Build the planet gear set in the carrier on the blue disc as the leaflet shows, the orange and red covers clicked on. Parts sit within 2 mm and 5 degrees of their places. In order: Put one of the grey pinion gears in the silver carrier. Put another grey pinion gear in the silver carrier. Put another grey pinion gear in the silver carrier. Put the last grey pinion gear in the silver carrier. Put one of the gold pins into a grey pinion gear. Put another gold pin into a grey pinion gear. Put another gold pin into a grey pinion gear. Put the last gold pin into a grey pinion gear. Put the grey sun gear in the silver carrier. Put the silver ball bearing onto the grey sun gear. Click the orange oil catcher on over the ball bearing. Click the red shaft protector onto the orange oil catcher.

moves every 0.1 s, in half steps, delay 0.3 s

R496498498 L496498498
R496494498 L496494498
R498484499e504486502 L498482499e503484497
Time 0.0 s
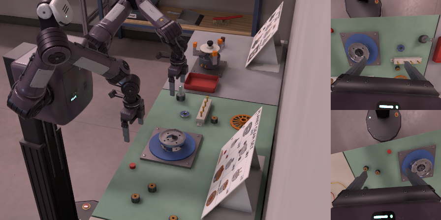C536 R460765582500600500540500592110e406650545 L505765661500600500540500592110e456677714

R498470499e506472502 L498468499e503468497
R496458498e504462502 L496456500e502458496
R496448500e498458499 L494448500e500454496
R496450500e500458500 L496450498e502456496
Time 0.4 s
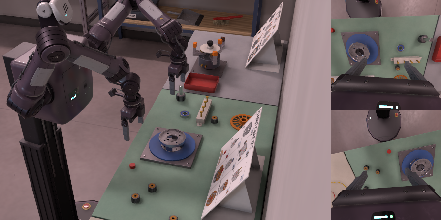C536 R460761582500600500540500592110e405647545 L505761661500600500540500592110e456673714

R496456498e504460502 L496456498e504458495
R497460497e506462502 L498460499e504458495
R498462499e506462502 L498460499e504458495
R498460499e506462502 L496458498e503458497
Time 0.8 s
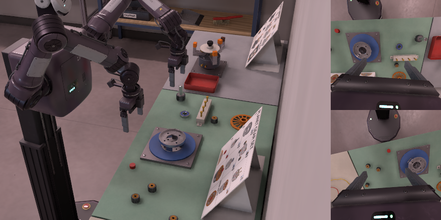C536 R460751582500600500540500592110e404637545 L504751661500600500540500592110e456664714

R496458498e504460502 L496458500e503458497
R496456498e504460502 L496456500e503458497
R496460500e506462502 L496458498e504458495
R496466500e510464502 L496466498e506460496
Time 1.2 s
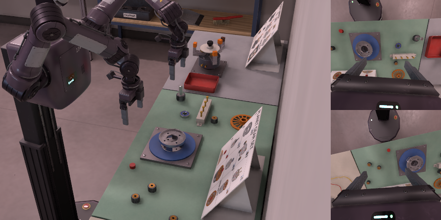C536 R460742582500600500540500592110e405628545 L505742661500600500540500592110e456655714

R496480498e512474503 L496480498e506470496
hold
hold
hold
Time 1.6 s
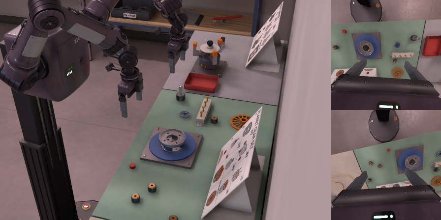C536 R460735582500600500540500592110e406620545 L504735661500600500540500592110e456647714

hold
hold
B502502501
B509511505
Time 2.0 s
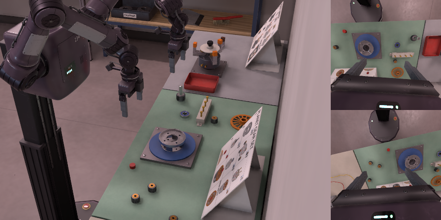C536 R460735582500600500540500592110e406620545 L505735661500600500540500592110e456647714

B519523511
B528533515
B533539518
B535542520
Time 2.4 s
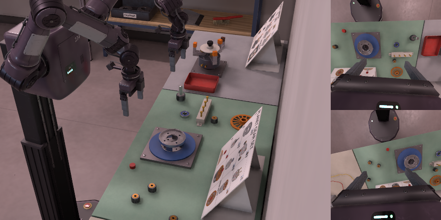C536 R467734587501600501538499592110e413620549 L509734666501600500538499592110e460647718

B532539519
B526531515
B517520509
B507508504
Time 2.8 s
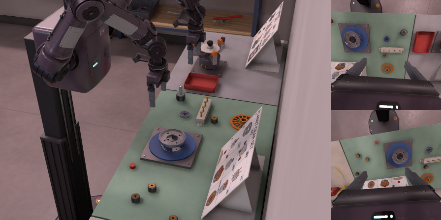C536 R490736603499600500534501594110e437620561 L529736684499600500533501594110e475647733

hold
hold
hold
hold
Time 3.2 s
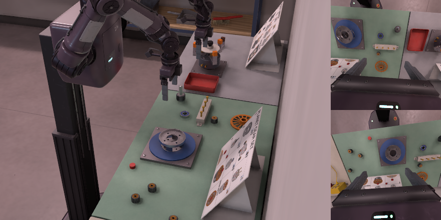C536 R495735607500600500532500595110e443620564 L532735689500600500532500595110e479646739

hold
hold
hold
hold
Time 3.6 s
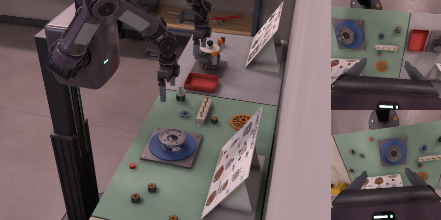C536 R495735607500600500532500595110e444620565 L532735689500600500532500595110e479647738

L492494494
R495502496500502500460 L494498498500502500500
R493514486501512503460 L491506507500512500500e496494498
R484530472502524505460 L483510515500526500500e487488501
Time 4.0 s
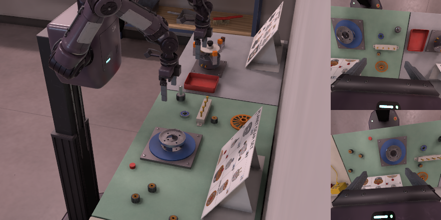C536 R494735607500600500532500595110e444620565 L532735689500600500532500595110e479647738

R470546453504536506500 L473512519500540500500e478496511
R460560438504546506500 L461516521500552500500e475498514
R454566432506554507462e518544423 L453518524500560500500e468494515
R455568430508556507500e516568397 L454520527501562498500e466500519
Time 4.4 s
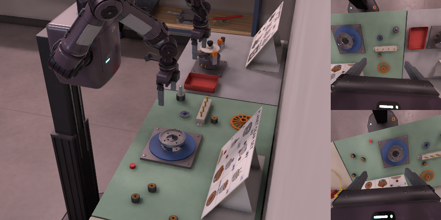C536 R492741601497600502548500588094e446623559 L529737692500600500549501587110e475646740

R456570428508556507500e506588379 L456522529501562498500e468510521
R459570431508556507500e487600378 L456522528500564500500e468510521
R461570432508556506500e465606384 L456522529500564500500e466504514
R459570431509556504500e443612392 L455522531502562501500e465500512
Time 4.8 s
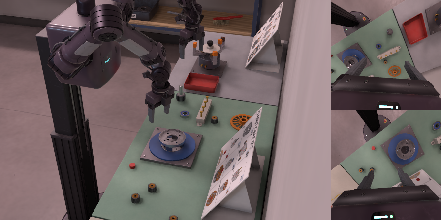C536 R482757586493599510579500561070e448637537 L520742698500600500583500556110e467646745

R459570431508556501500e420612405 L455520531502562501500e468500511
R459570431508556501500e403610419 L454520529500564500500
R462568430510556502500e391606440 L456520529500564500500
R463570431511556500500e379592457 L456520529500564500500
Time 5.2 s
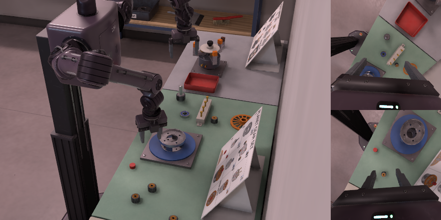C536 R473775569497598520599500516056e435661513 L510748705500600500600500504110e458647748

R463570431510556497500 L456522529500564500500
R466568430510556497500 L457522530501562498500
R467566433509554495500e402548501 L457522530500562500500e485488494
R469562438507548494500e417538507 L459522531500564500500e480476485
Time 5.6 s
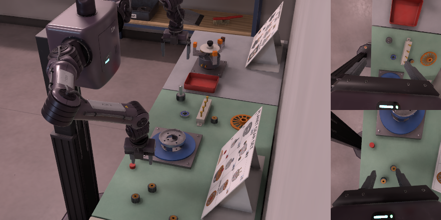C536 R466788556505596527598500479056e409681503 L501752711500600500593500462110e450642747

R471560443503538497500 L459522531500560500500
R482544465503520497500 L461518527500556500500
R495520487 L472514521501544498500
R496506498 L481512516500530500500
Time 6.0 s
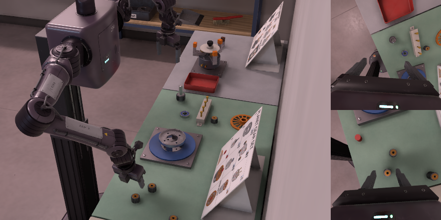C536 R459802543517594528585500447056e393688504 L492758717499600500565500424110e445637744

L487506510500516500500
hold
L497498501500500500500
hold
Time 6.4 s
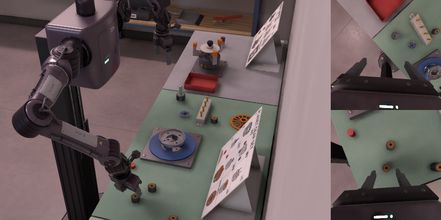C536 R459805541519594529583500444056e393688504 L488760721500600500545500410110e443635742

hold
hold
R499498502
L497498503
R499498502
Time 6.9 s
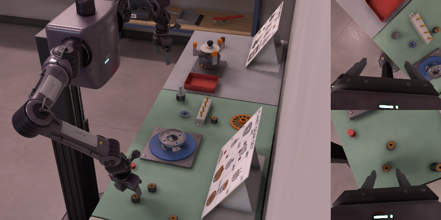C536 R459805541519594529583500445056e393688504 L488760721500600500544500410110e442635742

hold
hold
R501514503
R504532506
R504544506
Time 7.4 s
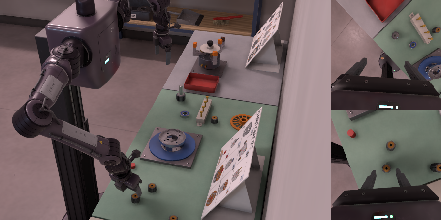C536 R459805541519594528583500445056e393688504 L488760721500600500545500410110e442634742

R501550503
R497542501
R497528501e514516502
R498514499e504512502
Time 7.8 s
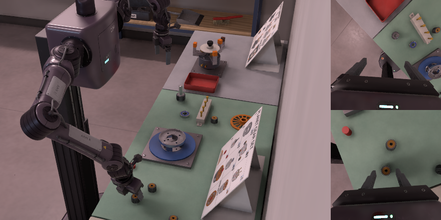C536 R460814542519594529583500445056e401691504 L488760721500600500545500410110e442634742

hold
L497500501
R500498500500500500468
hold
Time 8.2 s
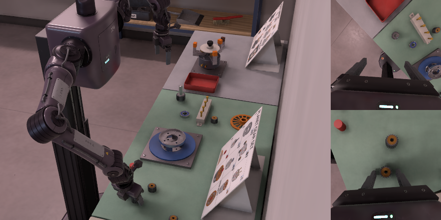C536 R460818542519594529583500445056e402694504 L488760721500600500545500410110e442634742

hold
hold
R497498501
hold
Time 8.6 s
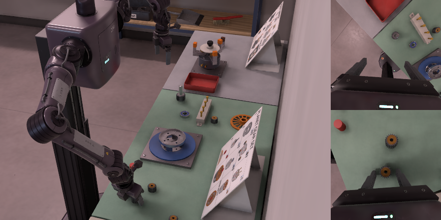C536 R460818542519594529583500445056e403694504 L488760721500600500545500410110e442634742

hold
hold
hold
hold
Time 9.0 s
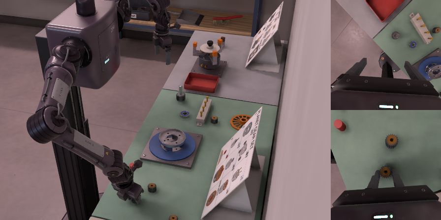C536 R460818542519594529583500445034e402694504 L488760721500600500545500410110e442634742

R498480504
R501462509500502500500
R506458528500506500500
R511466552500510500500
R518478577500516500500
R522488593500518500500
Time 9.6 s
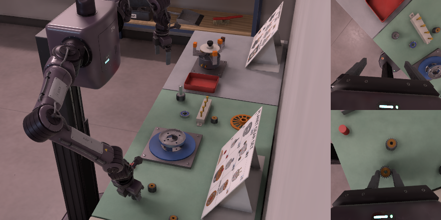C536 R461811546520594528581500442034e399692504 L488760721500600500545500410110e442634742

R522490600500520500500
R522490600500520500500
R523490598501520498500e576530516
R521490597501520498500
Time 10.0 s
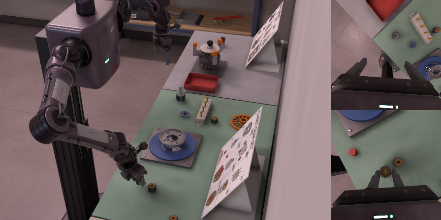C536 R465809563523594525574500432034e408696504 L488760721500600500545500410110e442634742

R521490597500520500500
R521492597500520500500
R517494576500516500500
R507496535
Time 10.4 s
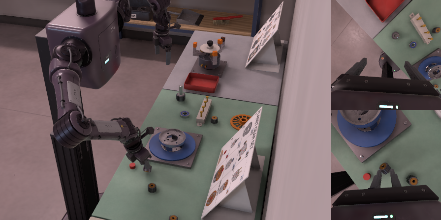C536 R471807585527594521562500422024e425704509 L488760721500600500545500410110e442634742

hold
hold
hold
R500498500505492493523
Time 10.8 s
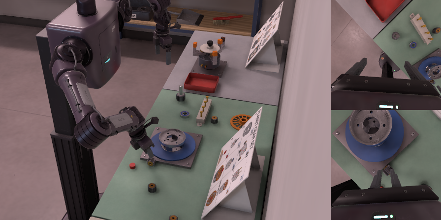C536 R473806595528594519556500417024e433709514 L488760721500600500545500410110e442634742

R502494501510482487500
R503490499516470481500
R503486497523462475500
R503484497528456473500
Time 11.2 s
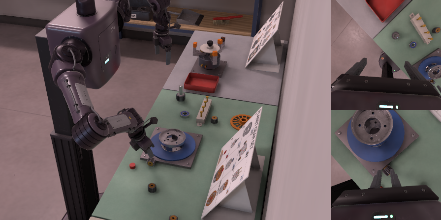C536 R474806595531592524562500421024e430707512 L488760721500600500545500410110e442634742

R503484499532454474500
R503484499535456478500
R500484500533460483500
R498486499524470488500
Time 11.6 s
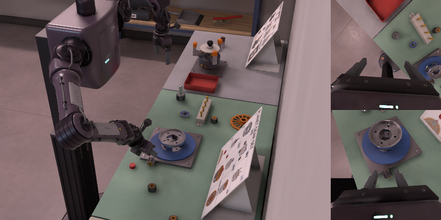C536 R475803595534578552583500445047e419703507 L488760721500600500545500410110e442634742

R496490500518478492500
R496494500510488496500
hold
hold
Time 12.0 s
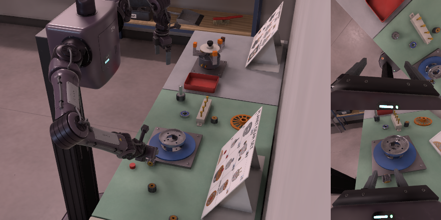C536 R475800595526563573594500466047e418702507 L488760721500600500545500410110e442634742

hold
hold
hold
R498500499
R496500498
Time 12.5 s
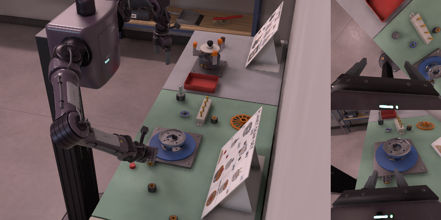C536 R475800595525562575595500468047e418702507 L488760721500600500545500410110e442634742

hold
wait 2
R499522502
R499546502500498500500
R497558501
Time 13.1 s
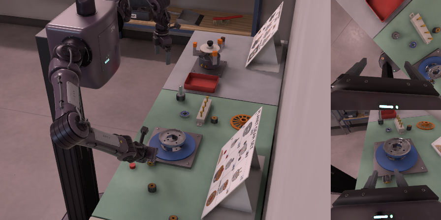C536 R474800595526562575595500468047e418702507 L488760721500600500545500410110e442634742

R499560502500498500500
R499548502
R498532499
R496516498
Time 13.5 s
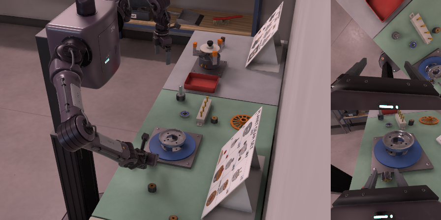C536 R475812595524561575595500469047e423709510 L488760721500600500545500410110e442634742

hold
hold
R500498500500500500477
hold
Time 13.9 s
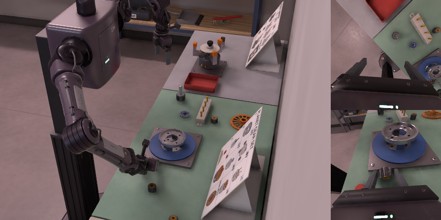C536 R475816595524561575595500469047e424712512 L488760721500600500545500410110e442634742

hold
hold
hold
hold
hold
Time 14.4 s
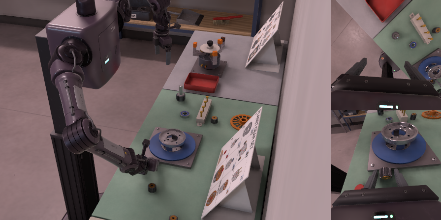C536 R475816595524562575595500469036e424712512 L488760721500600500545500410110e442634742

hold
R496476500498502499500
R498456499495506502500e492466484
R500458494477516510500e492460484
R499470491460528518500e496466488
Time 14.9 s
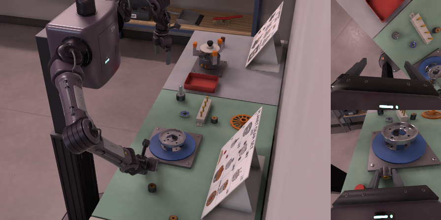C536 R475814596524562575595500469034e423710511 L488760721500600500545500410110e442634742

R498478488451536525500
R495486487449538529500
R495488487452536532500
R495490487455536536500
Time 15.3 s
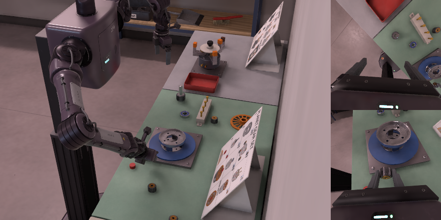C536 R475808594527582551587501451034e424703509 L488760721500600500545500410110e442634742

R495490485456538538500
R493490484460540540500
R489490485463542543500e602504583
R486490488467544545500e594486586
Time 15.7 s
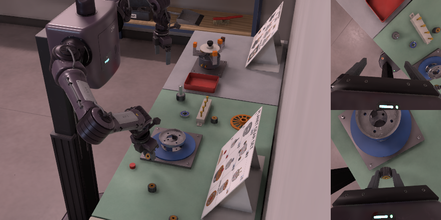C536 R474805591512598514570502429034e443704517 L488760721500600500545500410110e442634742

R486492486473548545500e579470577
R486498481480550544500e559468563
R489506478488556540500e538474544
R493514475492560536500e520486525
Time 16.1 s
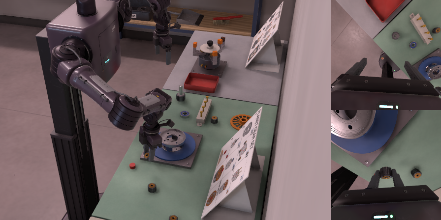C536 R472804588480597491542501409034e462701534 L488760721500600500545500410110e442634742

R495518476498560532500e503508508
R495520476501558529500e491528496
R495528481503552525500
R497538486503540519500
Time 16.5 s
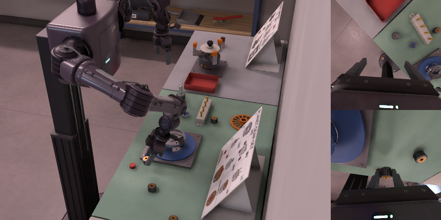C536 R470807583451587501499501400034e467699539 L488760721500600500545500410110e442634742

R499538493503520510500
R498532499501506503500
R497518501
hold
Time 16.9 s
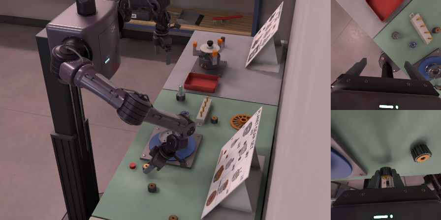C536 R470815580441579519469500405034e464707540 L488760721500600500545500410110e442634742

hold
R497498497
hold
hold
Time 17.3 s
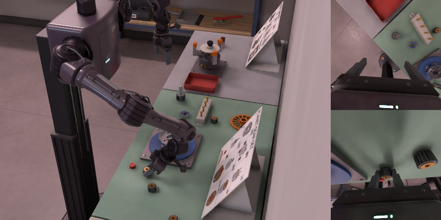C536 R470817580441579519469500405034e464709541 L488760721500600500545500410110e442634742

hold
R496498498
hold
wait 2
R496498498500500500514
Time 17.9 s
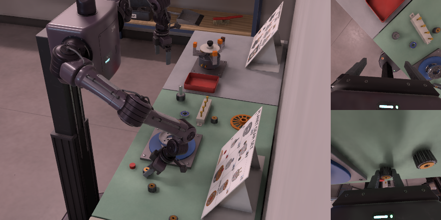C536 R470817580442579519469500405034e464709541 L488760721500600500545500410110e442634742

hold
R498498499
hold
hold
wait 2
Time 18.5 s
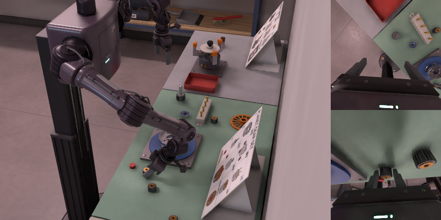C536 R470817580441579519469500405048e464709541 L488760721500600500545500410110e442634742

hold
R501476498
R506452496
R510436491498498495500
R509432482496492488508e495440465
R505454467493484469500e480434449
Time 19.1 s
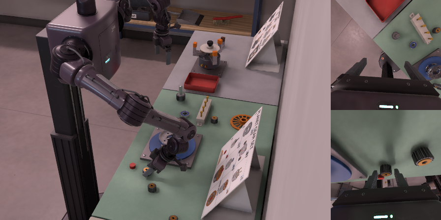C536 R471810579442579519470500405048e464706539 L488760721500600500545500410110e442634742

R500480457489476452500e459446436
R498496452490472444500
R500502452494470441500
R501504455496470440500e408492428
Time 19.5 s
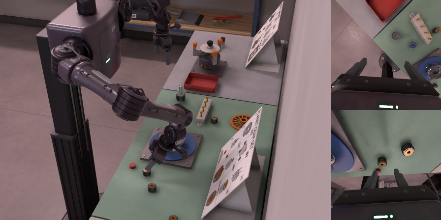C536 R473802572464593506484500401049e459693527 L488760721500600500545500410110e442634742

R502502458501470440500e382506428
R501500461505472441500e352518433
R500500463505474446500e336522446
R497510464504482458500e369516470
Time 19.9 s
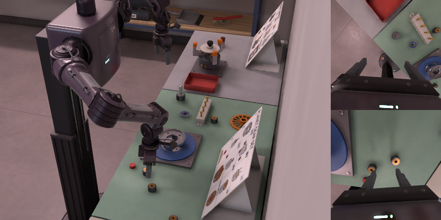C536 R473802563502600501504501400056e438690512 L488760721500600500545500410110e442634742

R499516470502488473500e418512490
R501514483
R500506494502498496500
hold
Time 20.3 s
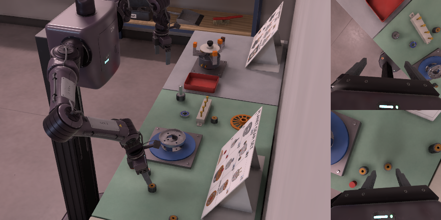C536 R473805556533594506519500402056e411693504 L487760721500600500545500410110e442634742

hold
hold
hold
R496500500
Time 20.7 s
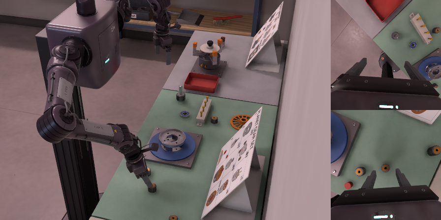C536 R474805556533594507520500402056e409694504 L488760721500600500545500410110e442634742

hold
hold
hold
hold
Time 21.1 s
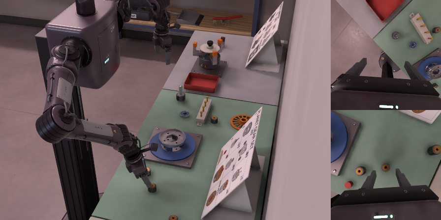C536 R473805556533594507520500402056e409694504 L488760721500600500545500410110e442634742

hold
R503514503
R507530503
R507544503
R506548502
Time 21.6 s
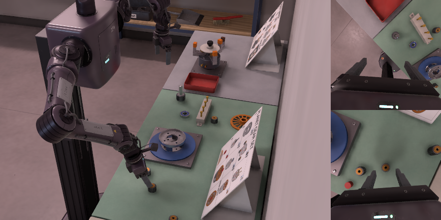C536 R474805556533594507520500402056e410694504 L488760721500600500545500410110e442634742

R499542502
R497528501
R497514501
hold
